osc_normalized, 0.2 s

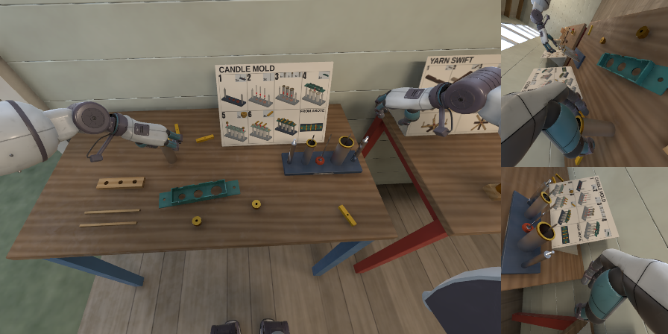R 648 -517 175, 33 -33 -88, 70 71 0, 45, tips 21 25 153, 30 90 155, 6 91 154. L 634 275 95, 46 0 -89, 0 100 0, 50, tips 21 -23 153, 34 -93 154, 9 -94 154. Base. Head -3 55. Camera 103 -4 695, 57 -3 -82, -5 -100 0

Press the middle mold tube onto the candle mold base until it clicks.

[0.000, 0.000, 0.000, 0.000, 0.000, 0.000, 0.25, 0.000, 0.000, 0.000, 0.000, 0.000, 0.000, 0.000, 0.000, 0.000, 0.000, 0.000, 0.003, 0.000, 0.000, 0.000, 0.30, 0.000, -0.010, 0.000, 0.000, 0.008, 0.000, 0.000, 0.008, 0.000, 0.000, 0.000, 0.000, 0.000, 0.000]
